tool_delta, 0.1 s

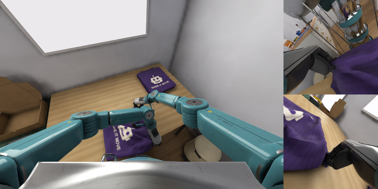R -33 672 393, -14 99 4, -95 -14 29, 0, tips 15 42 123, 21 52 125, 5 53 125. L 74 651 137, 0 100 0, -58 0 82, 0, tips 15 -43 123, 22 -57 125, 5 -56 125. Base. Head 0 52. Camera 689, 0 79 62, 100 0 0

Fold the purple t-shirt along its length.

R500498504500500500500t501497501i500501500m500501500 L501495500500500499500t502488496i498511496m500505498 B500500500
